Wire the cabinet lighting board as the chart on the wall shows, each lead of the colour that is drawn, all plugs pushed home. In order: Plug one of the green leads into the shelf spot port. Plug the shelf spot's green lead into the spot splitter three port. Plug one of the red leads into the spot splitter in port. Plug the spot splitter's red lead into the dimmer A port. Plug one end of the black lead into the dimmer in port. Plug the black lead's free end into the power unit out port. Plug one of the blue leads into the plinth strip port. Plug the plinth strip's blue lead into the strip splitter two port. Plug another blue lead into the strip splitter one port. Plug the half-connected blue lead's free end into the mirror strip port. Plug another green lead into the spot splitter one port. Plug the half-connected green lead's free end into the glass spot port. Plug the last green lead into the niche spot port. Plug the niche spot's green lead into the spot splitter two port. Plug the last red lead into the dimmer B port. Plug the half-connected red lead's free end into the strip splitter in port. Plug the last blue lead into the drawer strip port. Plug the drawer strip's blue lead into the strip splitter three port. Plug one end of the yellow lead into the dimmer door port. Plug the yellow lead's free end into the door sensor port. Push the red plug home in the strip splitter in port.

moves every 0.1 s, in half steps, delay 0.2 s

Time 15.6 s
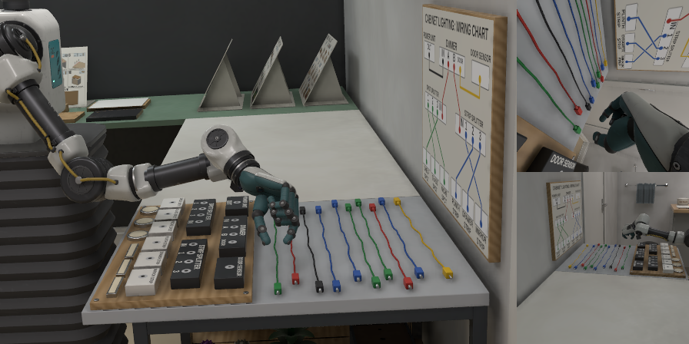C515 R501618571496567426600500495011t515528625i515565625m506544575r490540566l478539559e406599629

hold
R499498503
hold
hold
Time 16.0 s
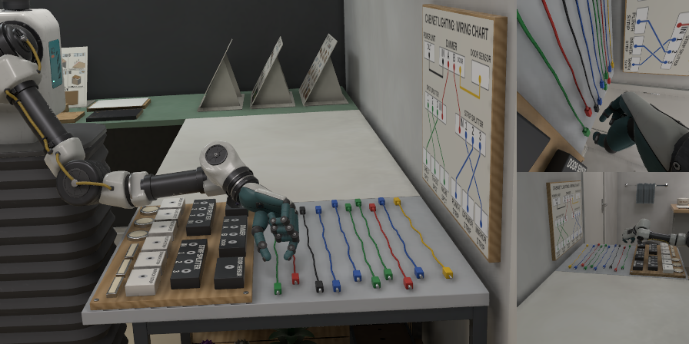C515 R501624570497567426600500497011t515528625i515565625m506544575r490540566l478539559e404600628

R497502491
R496508478
R497512467
R497514467499498498500
R496514470
R496514472
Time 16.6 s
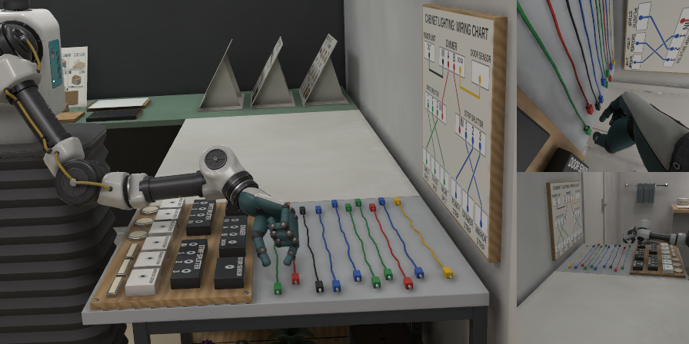C515 R501626567497567426600501497011t515528625i515565625m506544575r490540566l478539559e404599626

R496514472
R497518473
R496522478
R497524486
